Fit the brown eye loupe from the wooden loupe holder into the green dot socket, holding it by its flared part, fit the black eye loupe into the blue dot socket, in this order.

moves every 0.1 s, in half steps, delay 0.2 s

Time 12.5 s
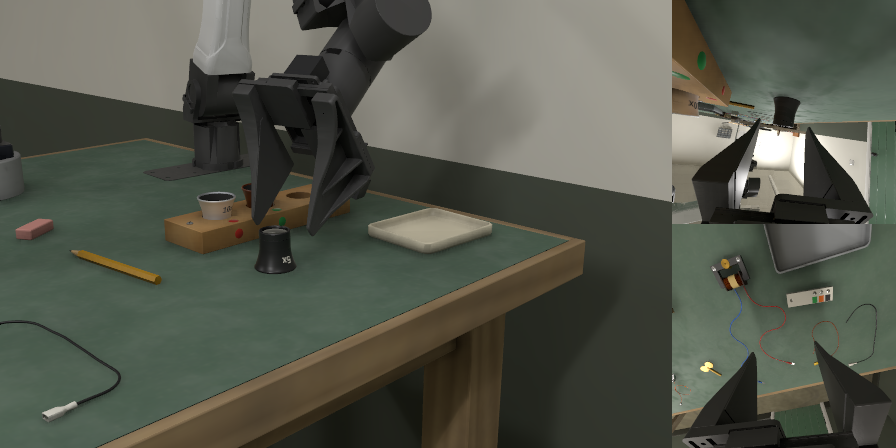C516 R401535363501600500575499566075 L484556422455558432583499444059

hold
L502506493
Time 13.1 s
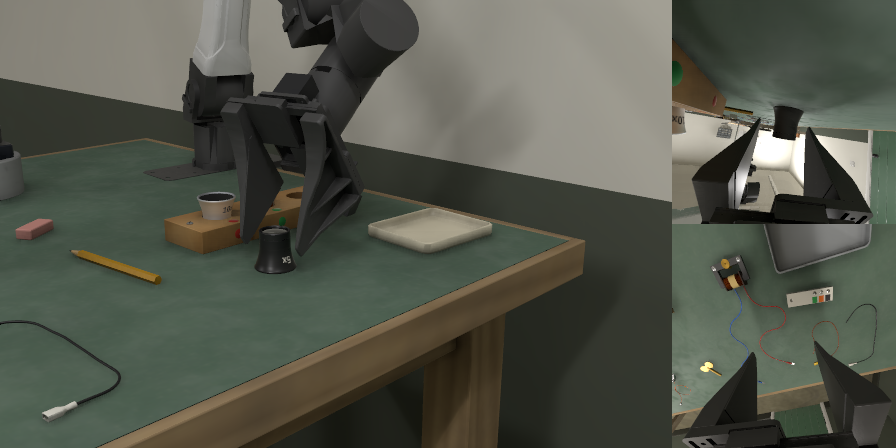C516 R401535363501600500575499566075 L482559420455558432583499445044

hold
hold
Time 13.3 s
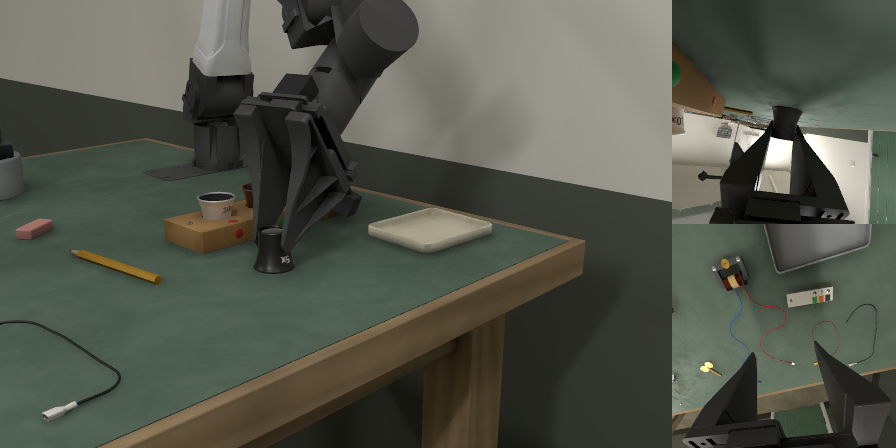C516 R401535363501600500575499566075 L482559420456558431583499445027

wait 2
L499498506509496498500
L499490511516494497500
L499484511526486500500
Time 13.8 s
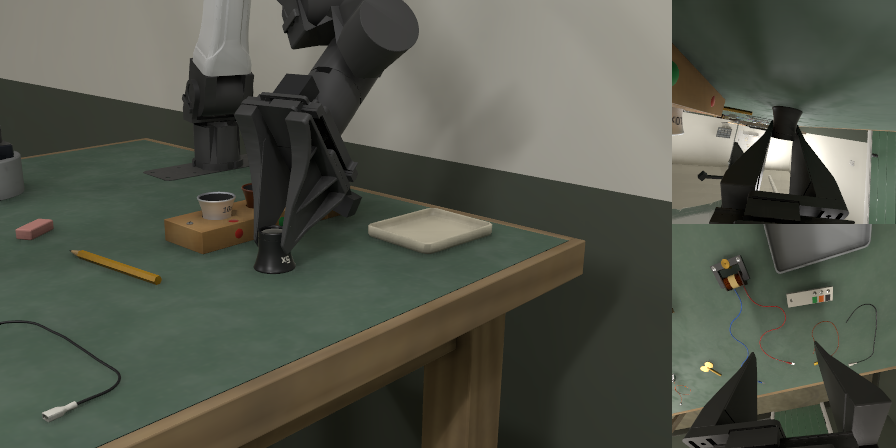C516 R401535363501600500575499566075 L482559420456558431583499445027

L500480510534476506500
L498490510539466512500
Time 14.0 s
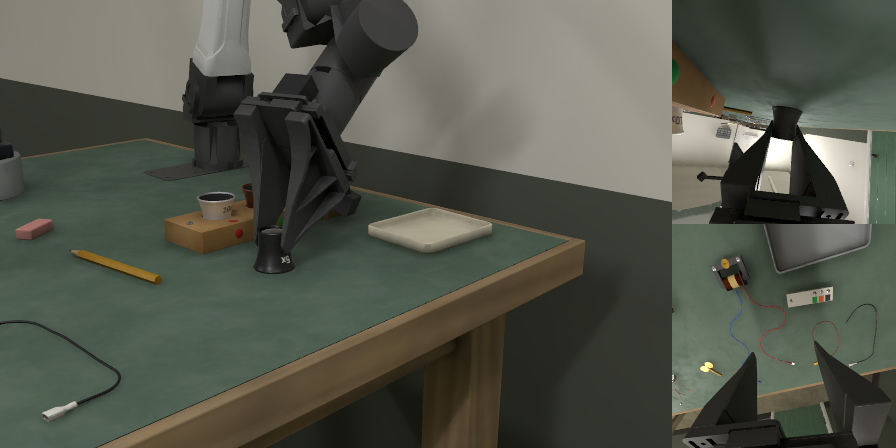C516 R401535363501600500575499566075 L482558419456559432584499445027

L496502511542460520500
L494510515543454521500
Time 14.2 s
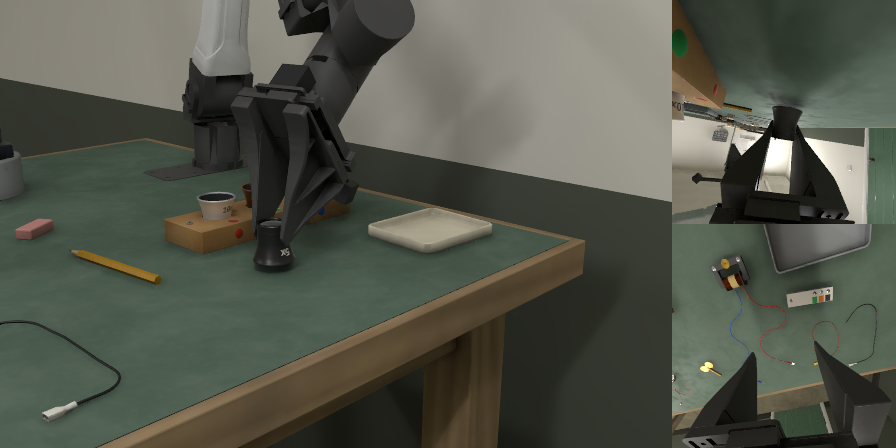C516 R401535363501600500575499566075 L482555419459563434586502448027

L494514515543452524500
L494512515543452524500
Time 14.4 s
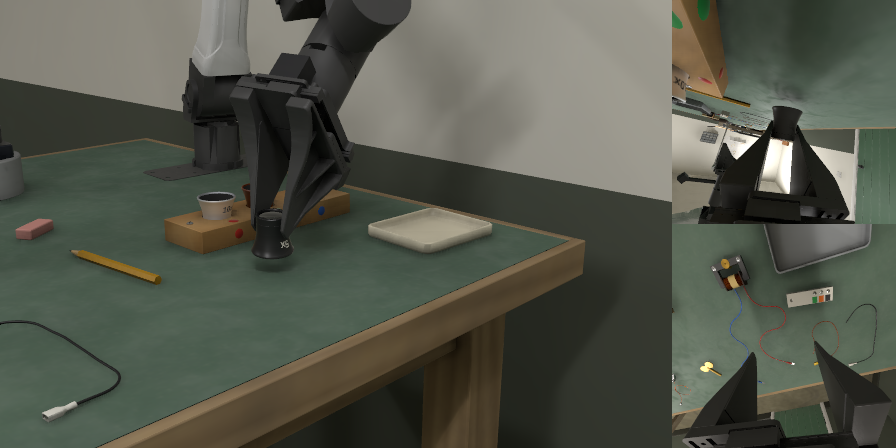C516 R401535363501600500575499566075 L482554419461566436589509456028

L495510512542452523500
L493508511542452523500
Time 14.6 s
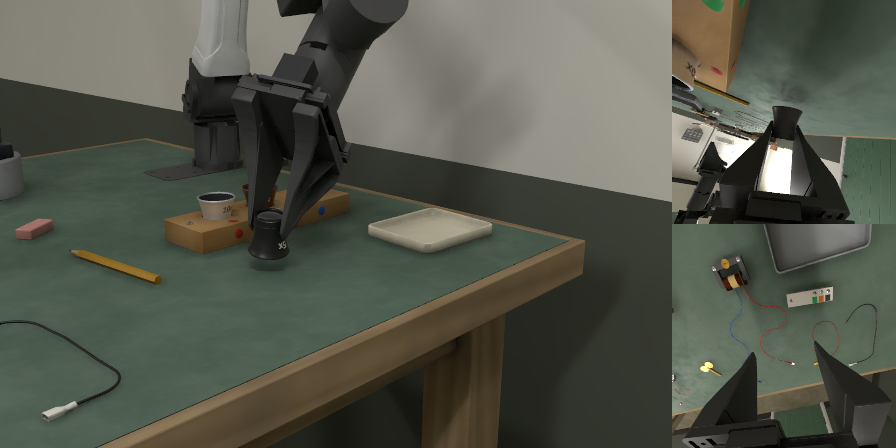C516 R401535363501600500575499566075 L481555419464570438592517466028

L492508512542452523500
L493510511542452523500
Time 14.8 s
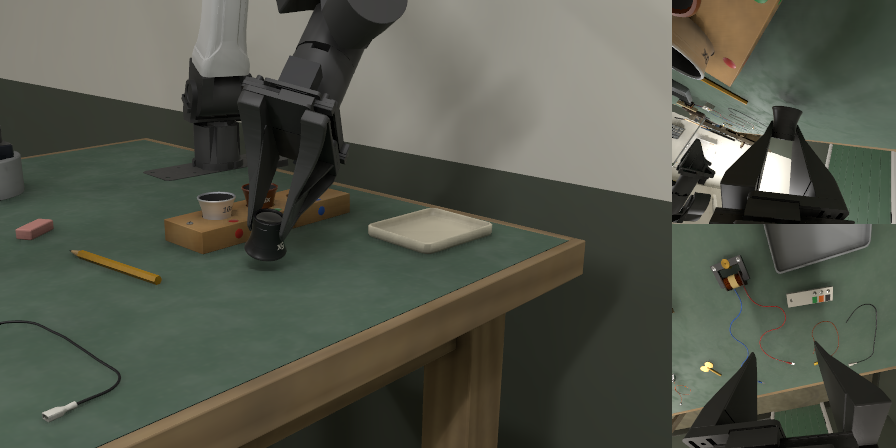C516 R401535363501600500575499566075 L481555419467574441594526479027

L493510511542452523500
L492510512542452523500
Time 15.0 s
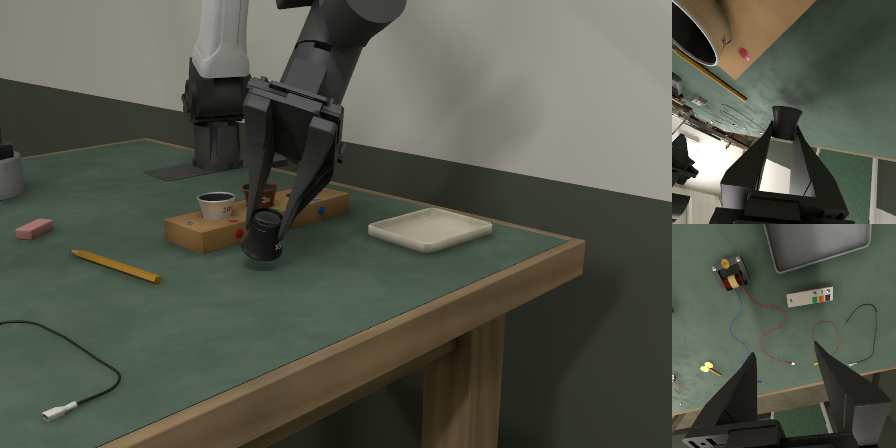C516 R401535363501600500575499566075 L480555419469577444594532491027

L490508513542452523500
L491508515543452524500
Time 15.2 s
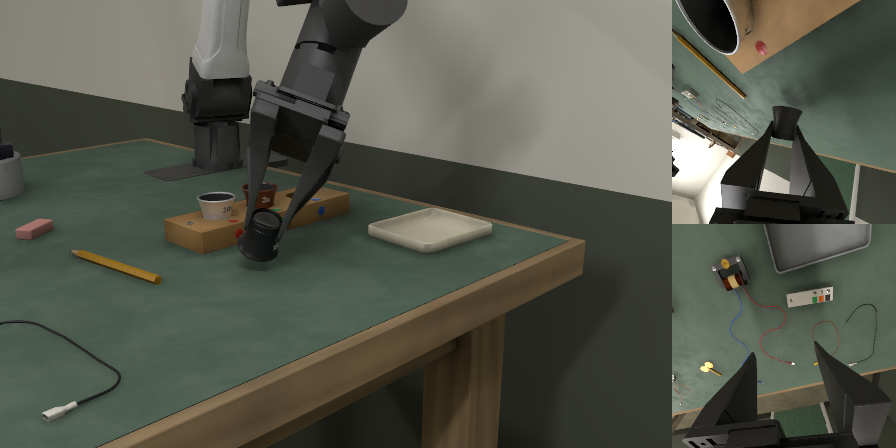C516 R401535363501600500575499566075 L480555418470579446594535500027

L491506515543452524500
L491506515542454523500
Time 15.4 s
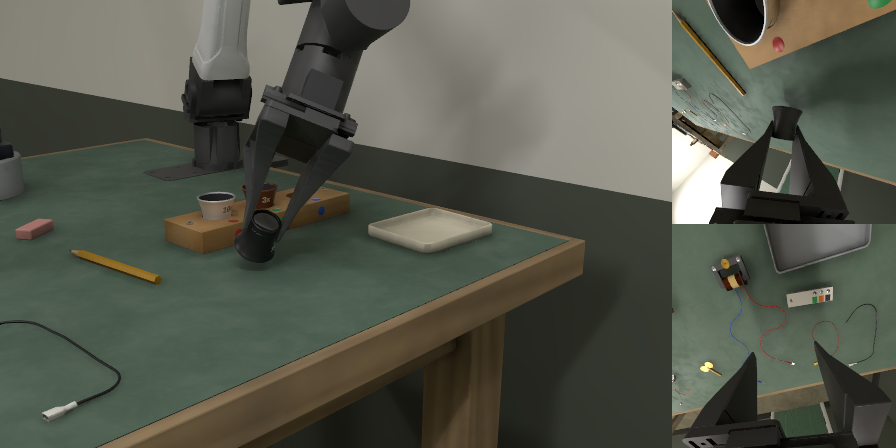C516 R401535363501600500575499566075 L480556418472582451590540516027

L489506515542454523500
L489504515542454523500
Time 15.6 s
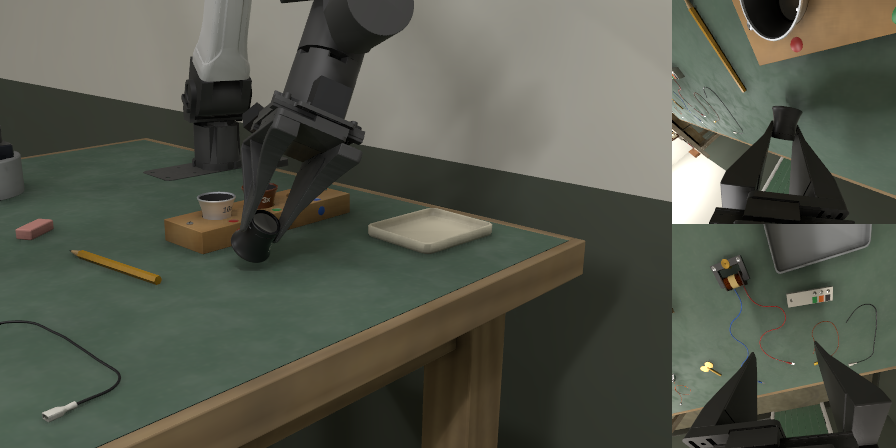C516 R401535363501600500575499566075 L480556418472584454587543525027

L490504516542452523500
L489502515542452523500
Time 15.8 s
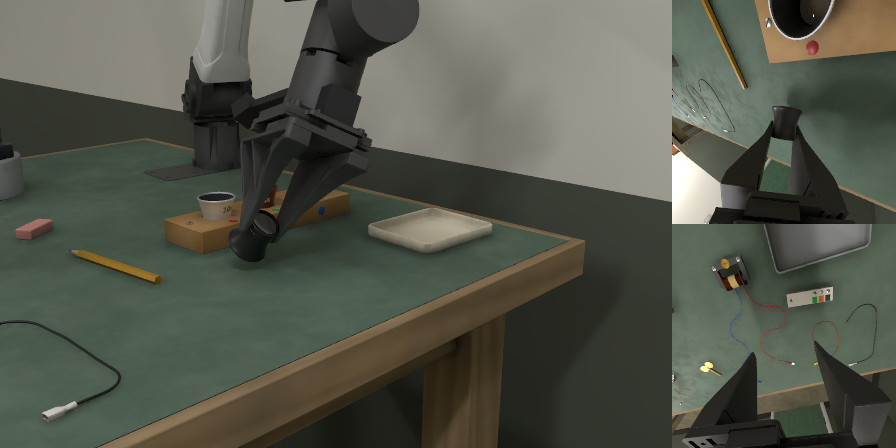C516 R401535363501600500575499566075 L479556418472586458582544537027

L489502515542452523500
L486502511542454523500
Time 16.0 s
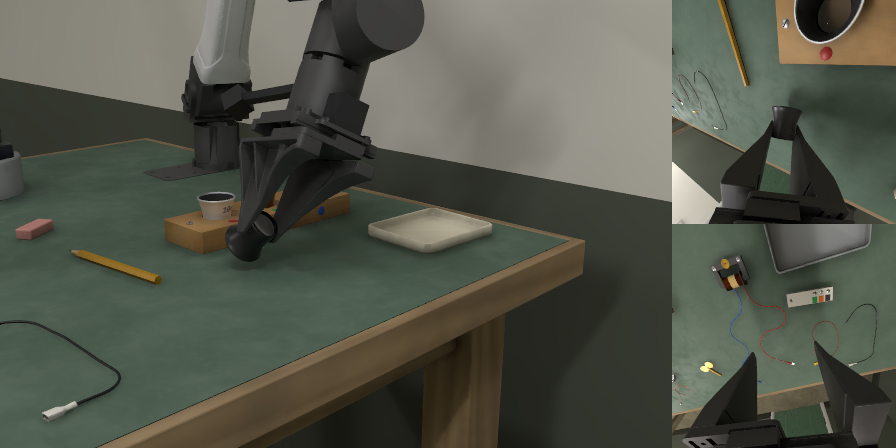C516 R401535363501600500575499566075 L479556418472588462575545548027

L488502510542454523500
L485500510542454523500
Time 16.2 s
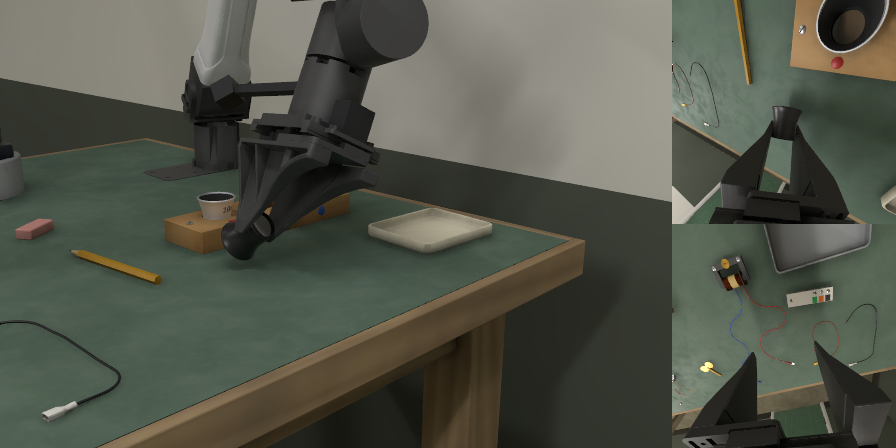C516 R401535363501600500575499566075 L479556418471590466568544559027

L485500510540454524500
L485498510542452525500
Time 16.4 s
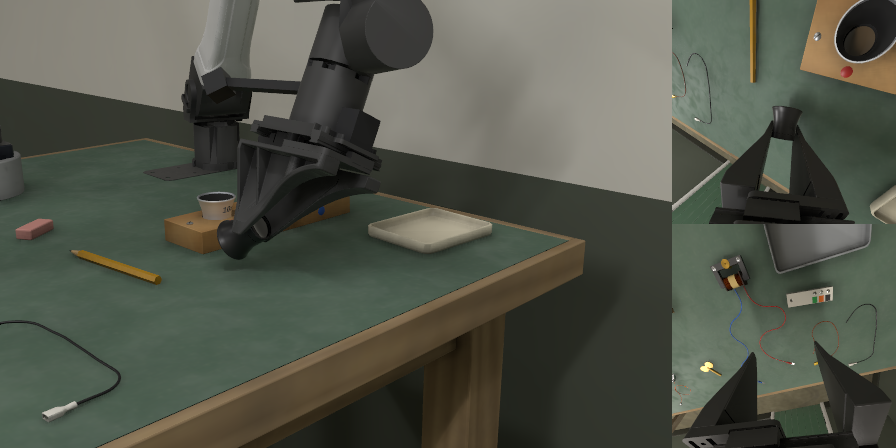C516 R401535363501600500575499566075 L478556418469591471559542568027

L485498510542452525500
L484498508540454527500
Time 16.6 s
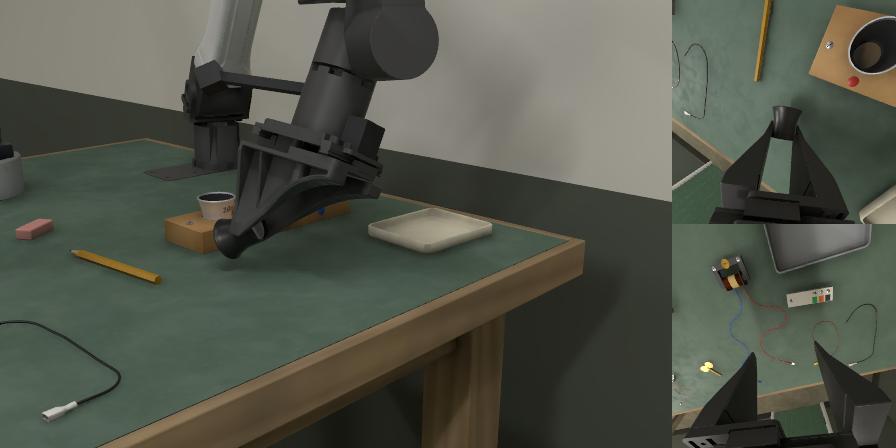C516 R401535363501600500575499566075 L477556418467591476548538579027

L482496507540454527500
L483496504540454527500
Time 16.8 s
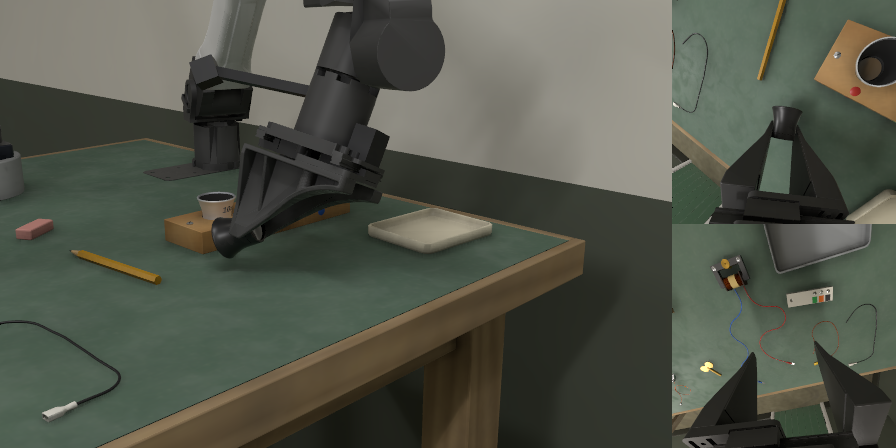C516 R401535363501600500575499566075 L477556418465591479540534585027

L483494501539454525500
L483494501539454525500
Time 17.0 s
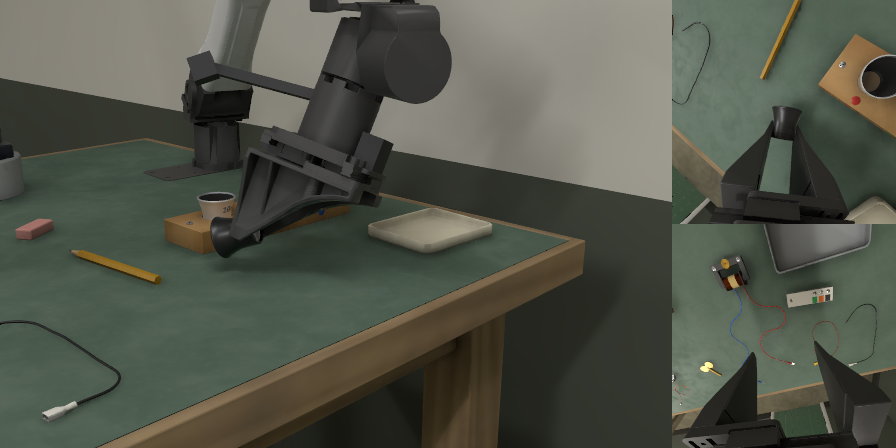C516 R401535363501600500575499566075 L476556418462591484527527592027

L481494502537454526500
L483494501537454526500
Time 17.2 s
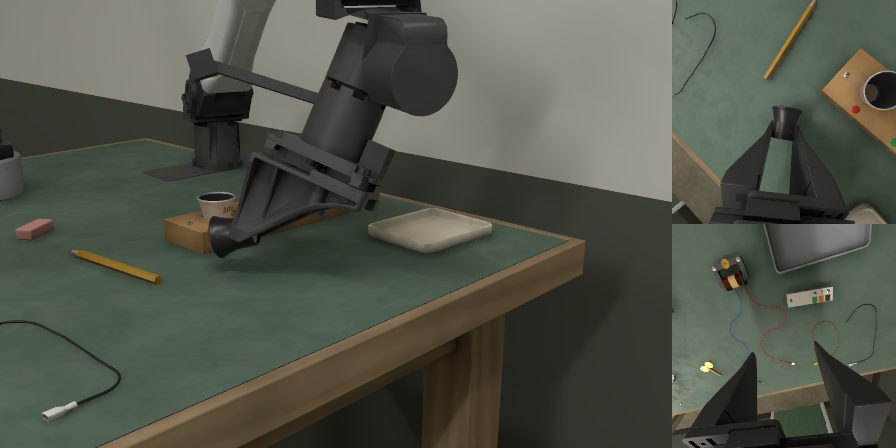C516 R401535363501600500575499566075 L476556418460591487519523596027

L482494500534458529500
L482496497529464533500
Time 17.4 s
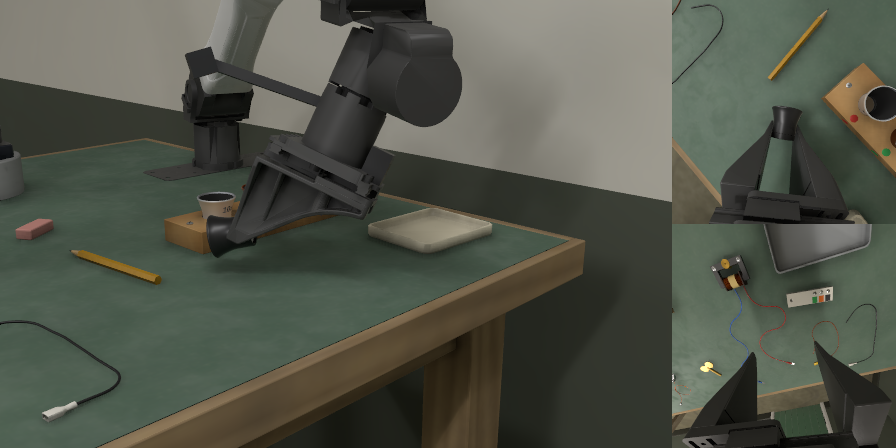C516 R401535363501600500575499566075 L475556418455589490506514599027

L485500497522472536500
L487504497514482533500
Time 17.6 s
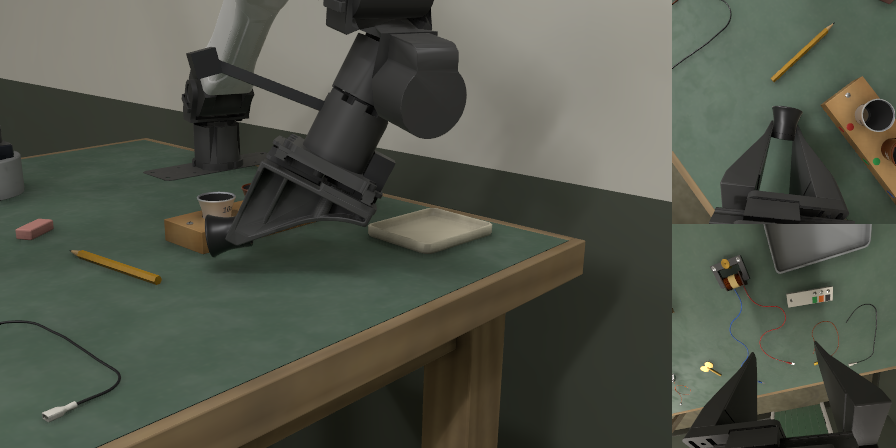C516 R401535363501600500575499566075 L474556418451587492497507600027

L492506499506490529500
L493504501
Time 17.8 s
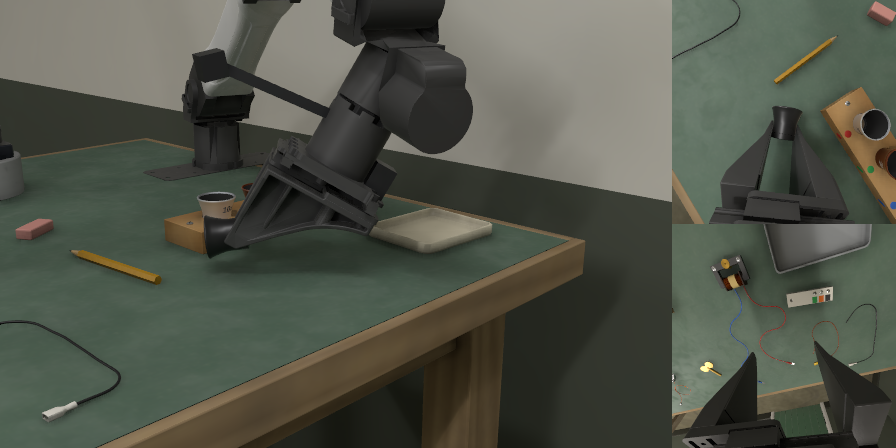C516 R401535363501600500575499566075 L474557418445583493491502600027

hold
hold
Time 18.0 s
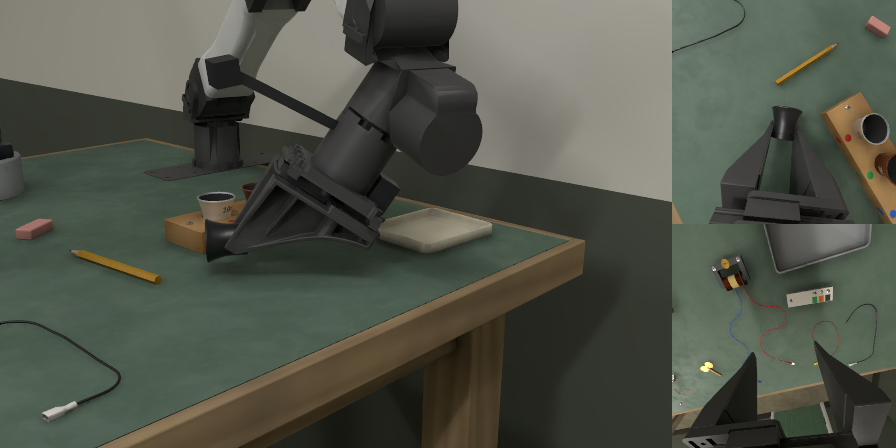C516 R401535363501600500575499566075 L474558418441581493489500599027

hold
L499510496495502504500
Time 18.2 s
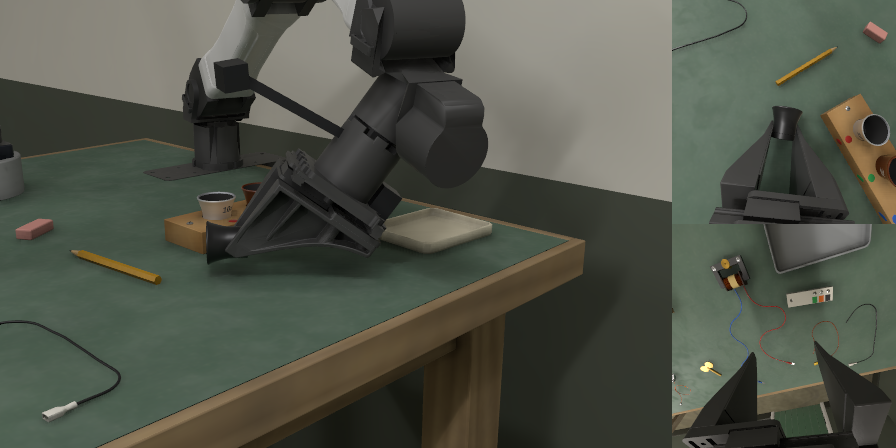C516 R401535363501600500575499566075 L474558418440580493488500599027

L501520492494502502500
L502528493
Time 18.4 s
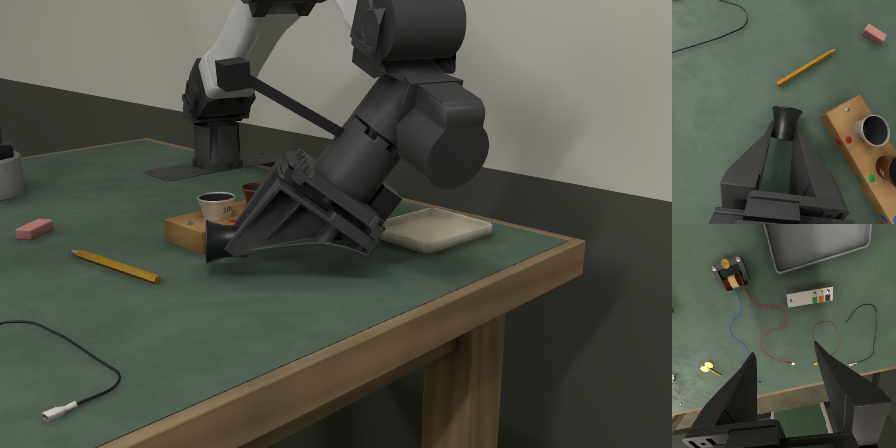C516 R401535363501600500575499566075 L474558418440579493488500599027

L501528494494500502537
L500520497
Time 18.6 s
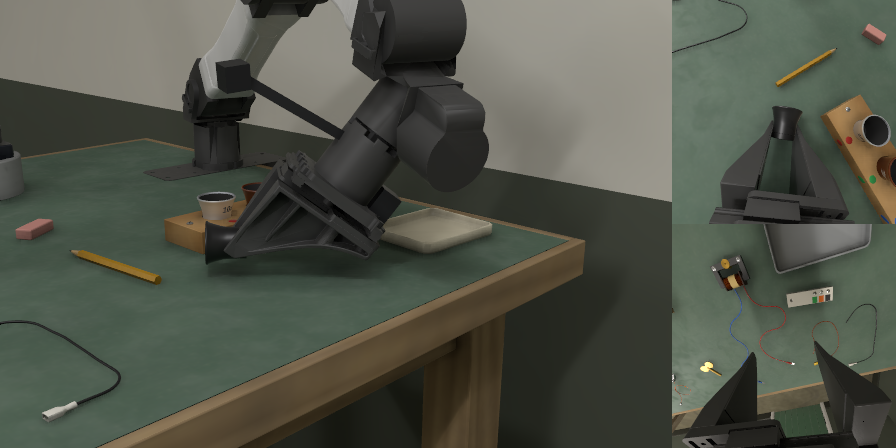C516 R401535363501600500575499566075 L474559418439579493489500599027

hold
hold
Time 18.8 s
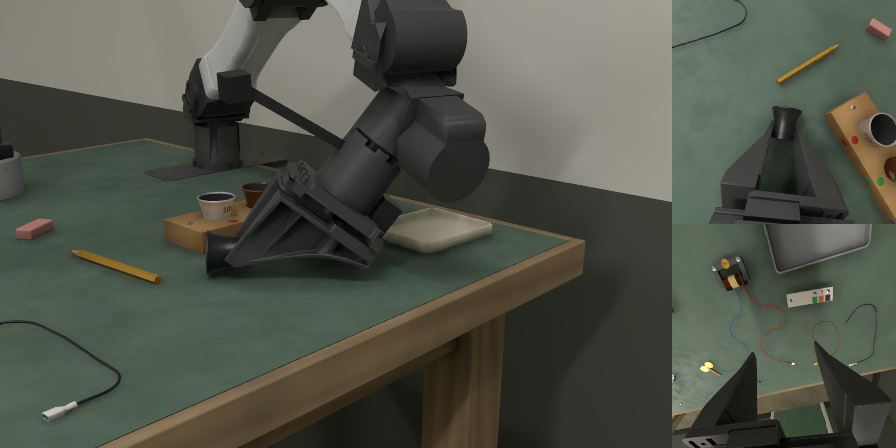C516 R401535363501600500575499566075 L474561418439579492489501599042

hold
hold
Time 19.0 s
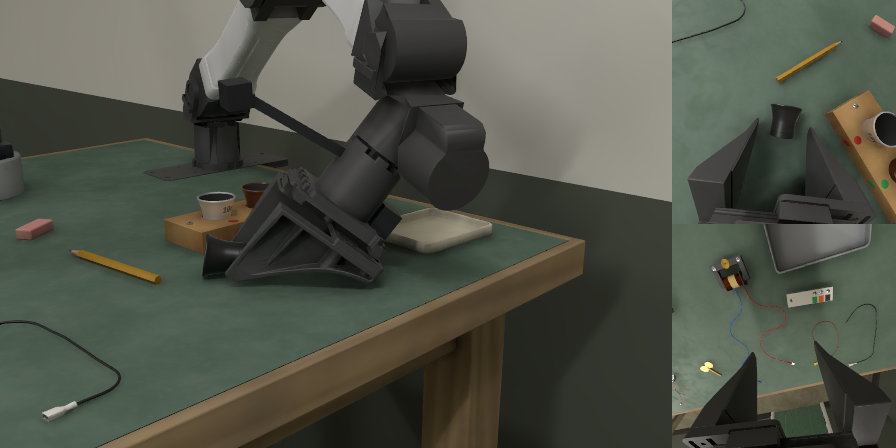C516 R401535363501600500575499566075 L474562418439579492489501599064

hold
L504498499501498492500
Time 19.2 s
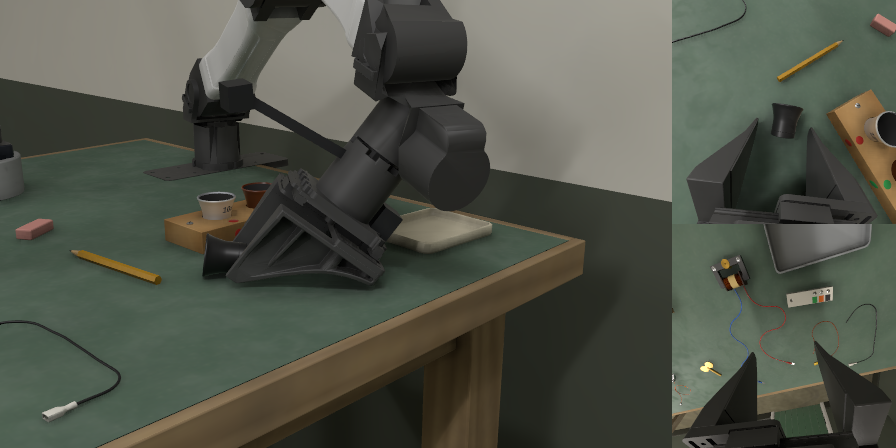C516 R401535363501600500575499566075 L474562417439579492489502599064

L509496498502496480500
L513492497504496463500
L518492493505494449500
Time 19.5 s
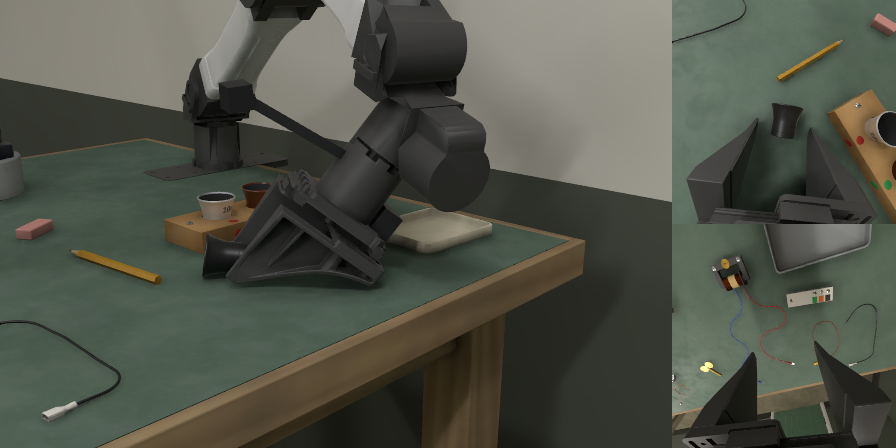C516 R401535363501600500575499566075 L474562418440580492489502599064

L516496492506494441500
L518502490508494437500
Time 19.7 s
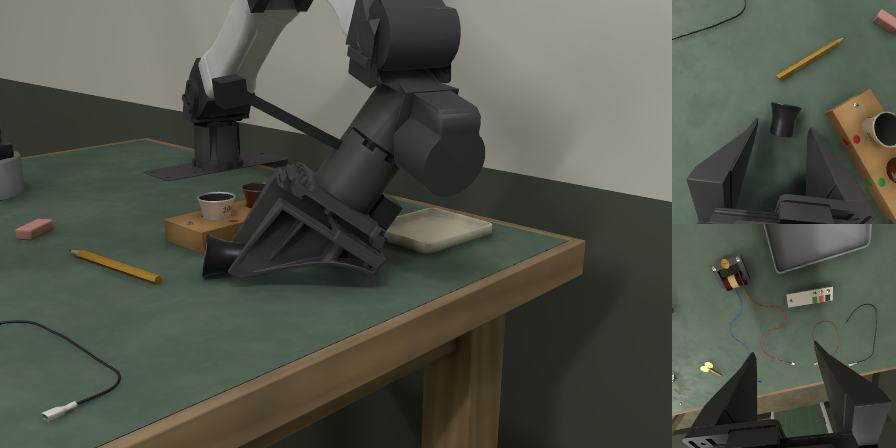C516 R401535363501600500575499566075 L474560417450586492489502599064

L519504492508492437500
L521506493508492434500
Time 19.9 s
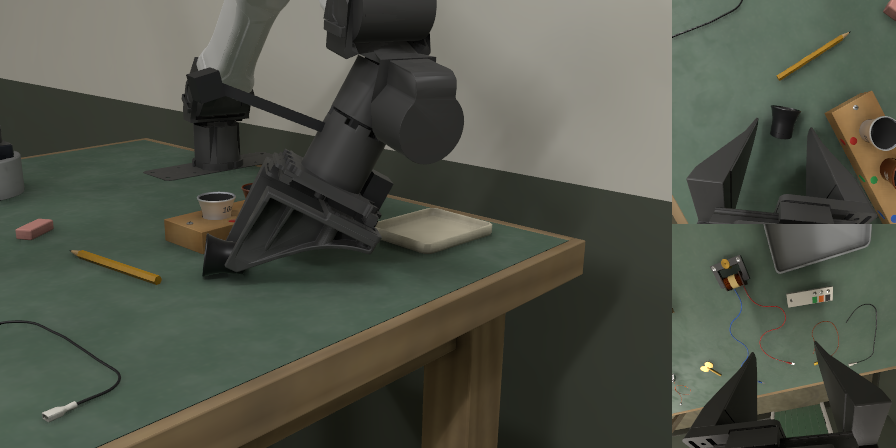C516 R401535363501600500575499566075 L473559417459591493489502599064

L517504496508492434500
L517502496508492434500
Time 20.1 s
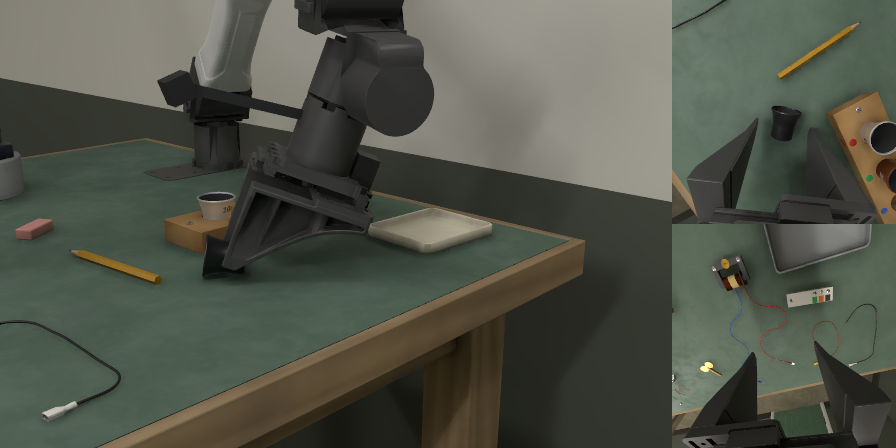C516 R401535363501600500575499566075 L473559417471596494489502599064

L517500496506492435500
L517498496506492435500
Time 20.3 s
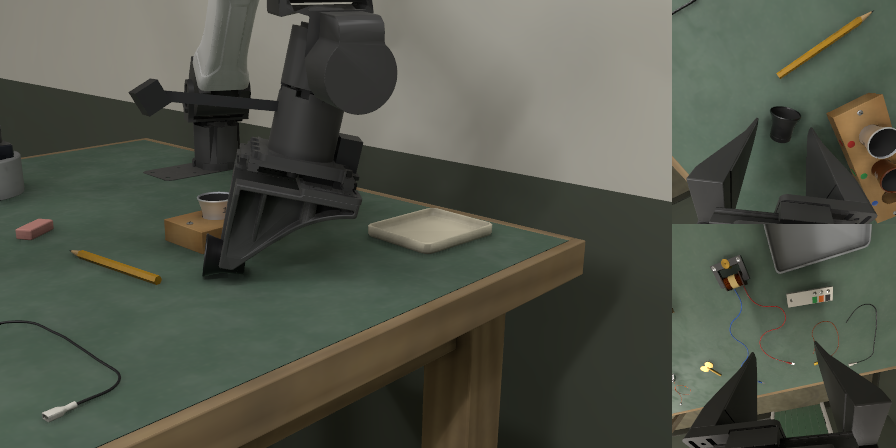C516 R401535363501600500575499566075 L473559417485599496489502599064

L517496504509492436500
L516492510510492437500
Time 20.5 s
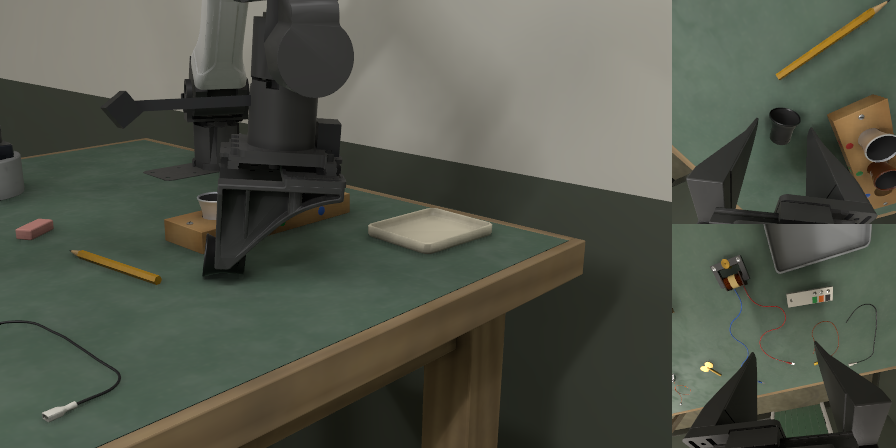C516 R401535363501600500575499566075 L472559417499600498489502599064

L517490512512492436500
L517490512512492436500
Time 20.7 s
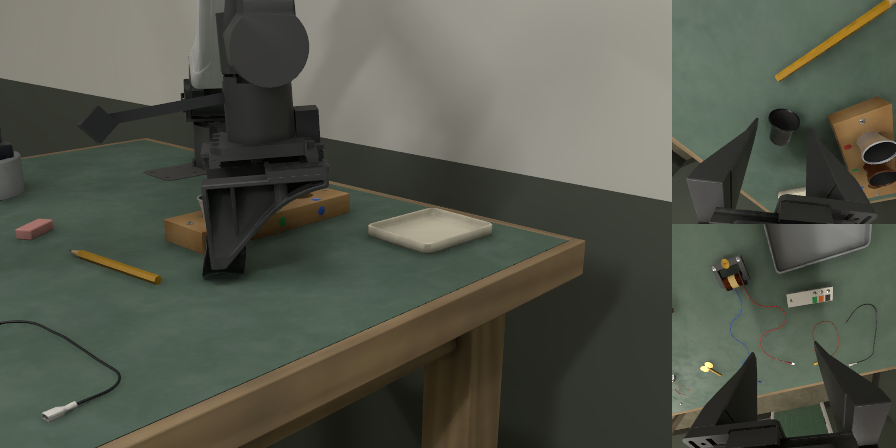C516 R401535363501600500575499566075 L472559417513599500489502599064

L518488509512492436500
L518486509511492434500
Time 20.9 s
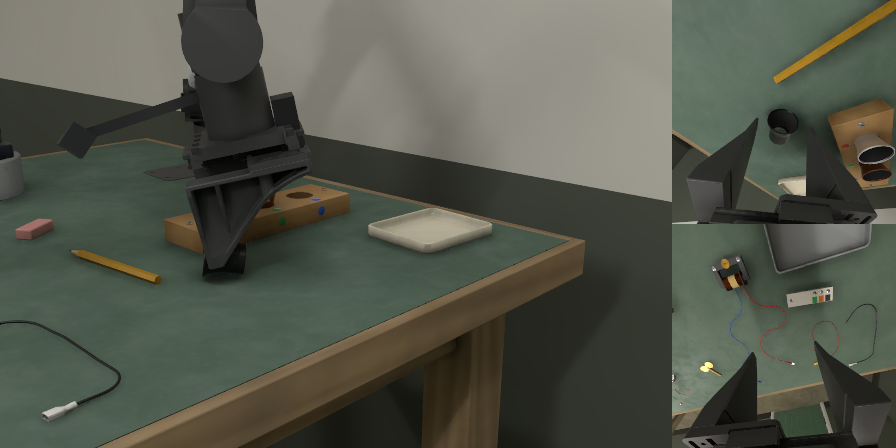C516 R401535363501600500575499566075 L471559417526597502489501599064

L518488509511492434500
L518486509509494436500
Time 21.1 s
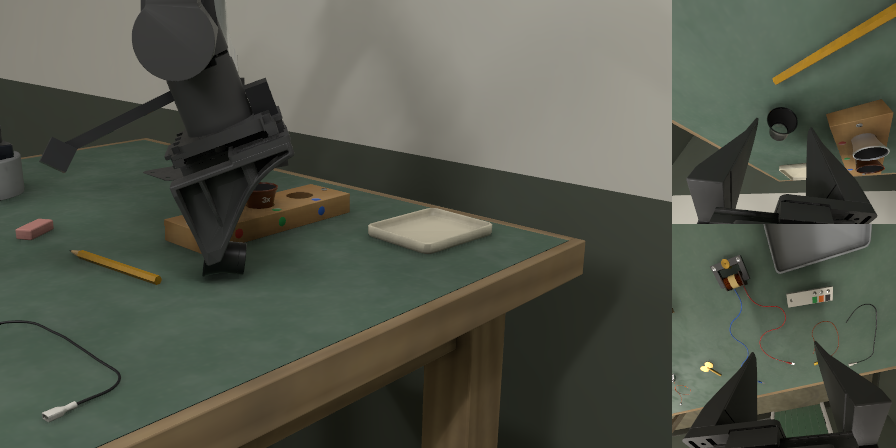C516 R401535363501600500575499566075 L471558417539592504488500599064

L518486509508496437500
L516490507506498441500
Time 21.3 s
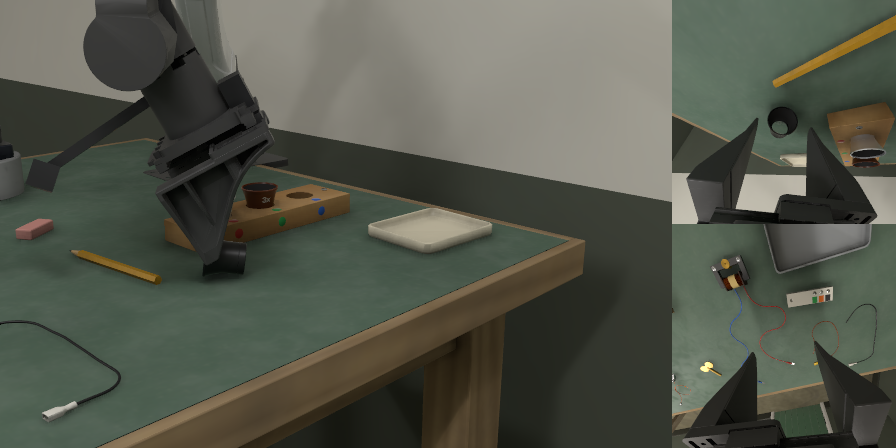C516 R401535363501600500575499566075 L470557417551586506488500599064

L514496504506498451500
L508502501505500462500
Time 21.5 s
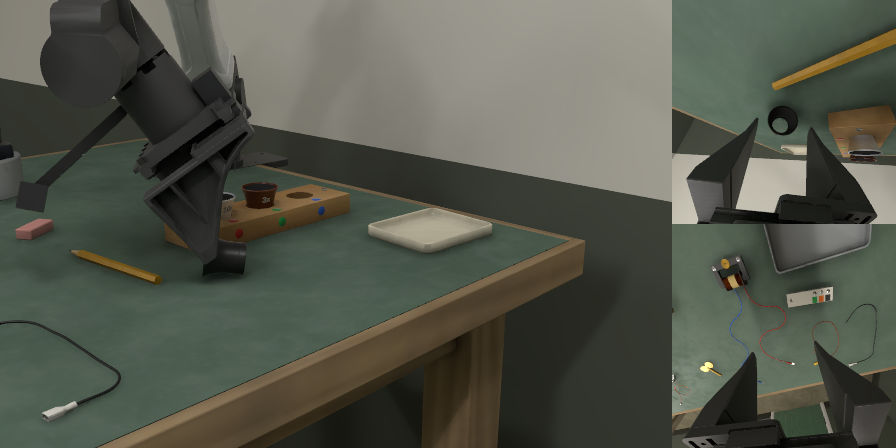C516 R401535363501600500575499566075 L470557417562578508488500599064

hold
hold
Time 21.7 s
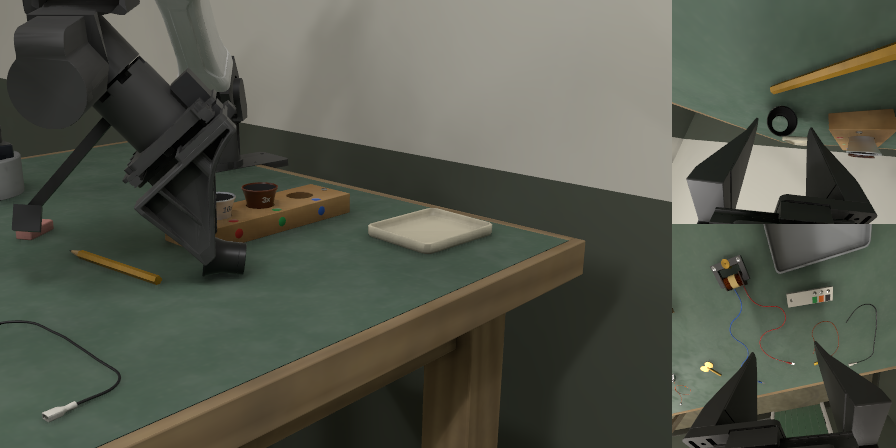C516 R401535363501600500575499566075 L470558417569572508488500599064

hold
L508498501
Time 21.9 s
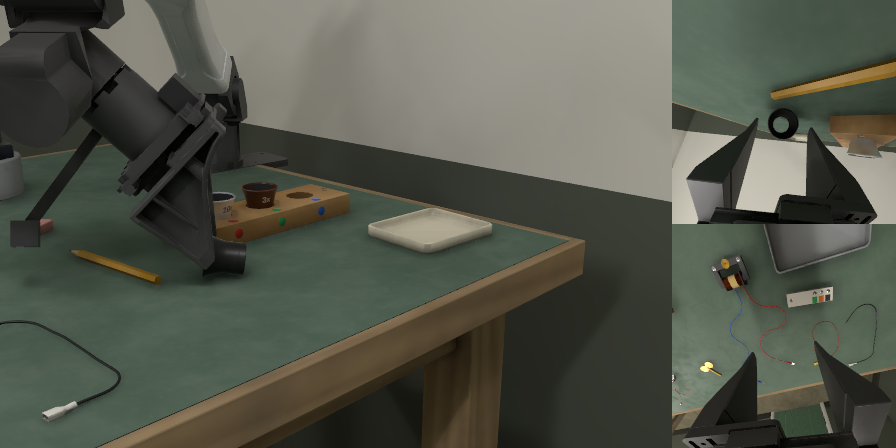C516 R401535363501600500575499566075 L470558417572569509488499599064

hold
L505508493498500494500
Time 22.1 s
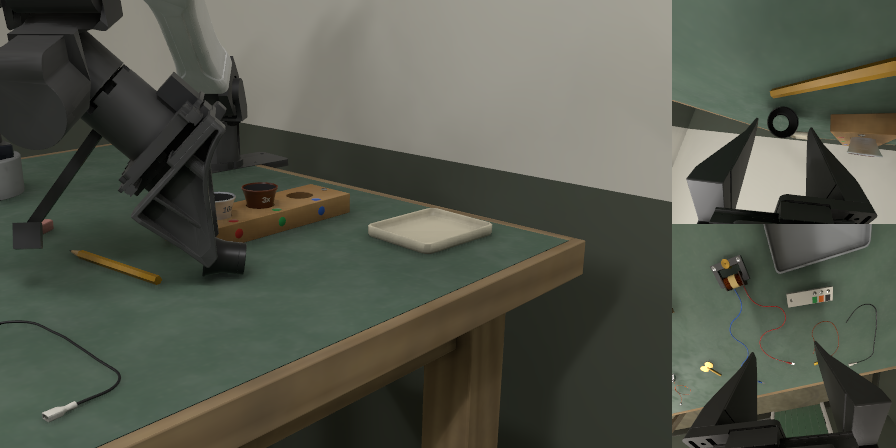C516 R401535363501600500575499566075 L471558417573568509488499599064

L505514491496500495500
L505518491
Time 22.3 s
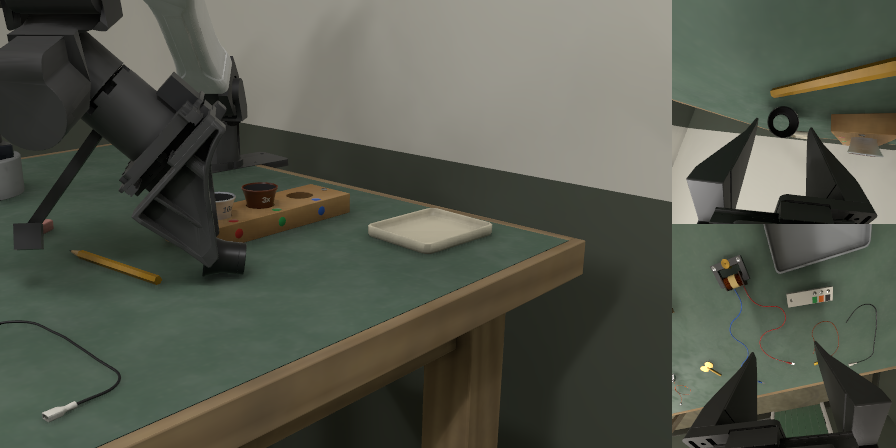C516 R401535363501600500575499566075 L471558417573568509488499599064

L505520491496498495500
L504516492
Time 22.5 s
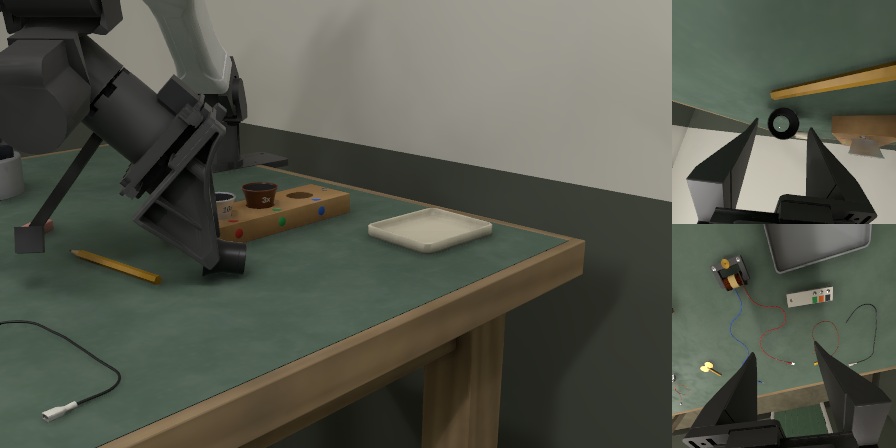C516 R401535363501600500575499566075 L471559417573567509488500599064

hold
hold
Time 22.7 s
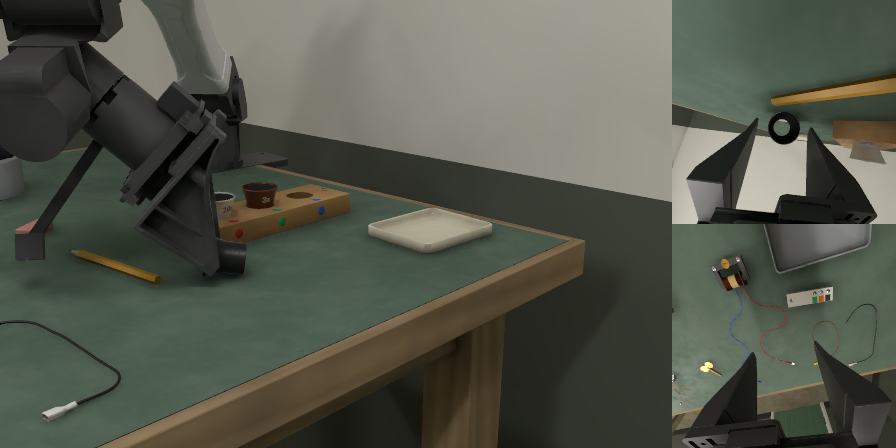C516 R401535363501600500575499566075 L471560416573567509488500599064

L503502495497500497460
L503502495497500497460
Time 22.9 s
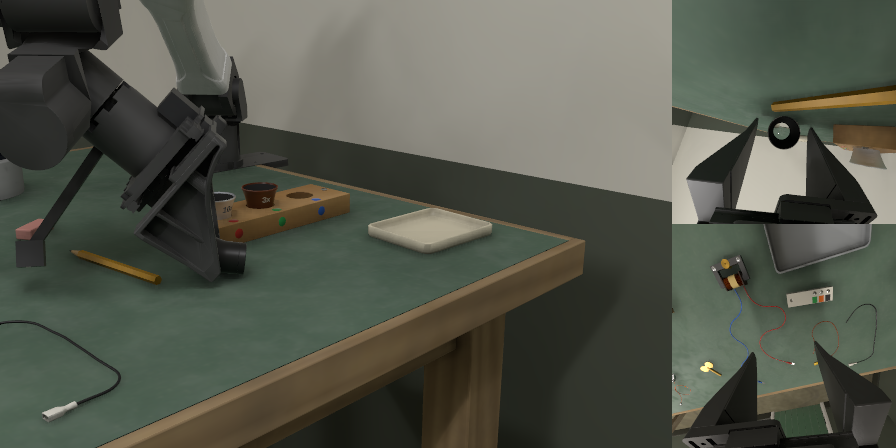C516 R401535363501600500575499566075 L471561416574567509488500599064

L503502495497500497460
L505502496497500497463
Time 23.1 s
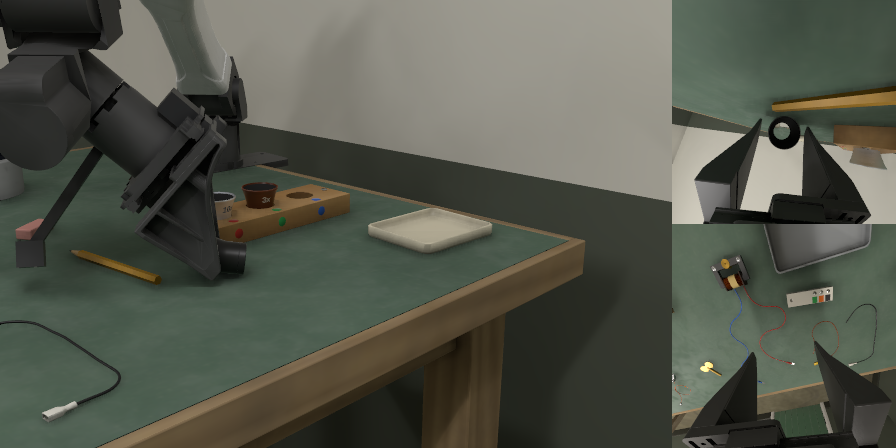C516 R401535363501600500575499566075 L471561416574567509488500599037

hold
hold
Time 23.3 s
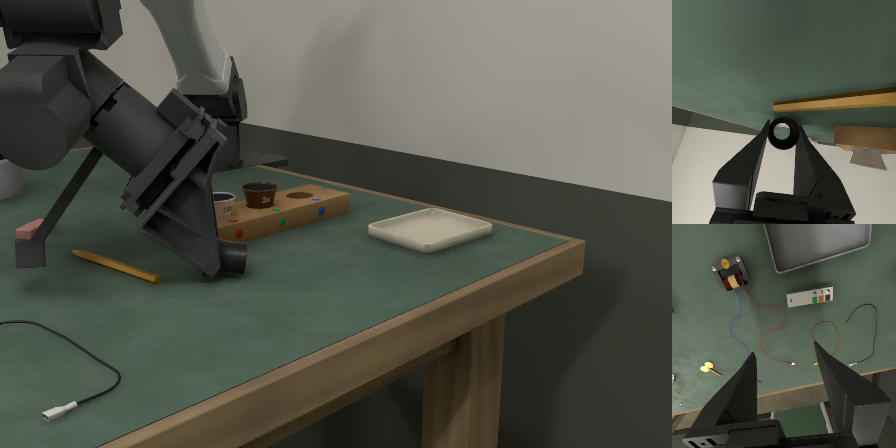C516 R401535363501600500575499566075 L471561416574567509488501599036

L497494497498502507500
L492486499497504518500
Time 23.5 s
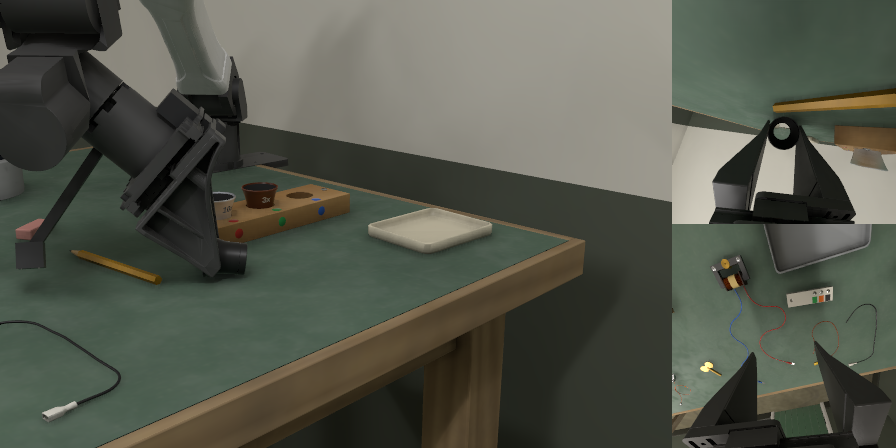C516 R401535363501600500575499566075 L471561416574567509488501599036

L490472510494504534500
L493458526493506548500
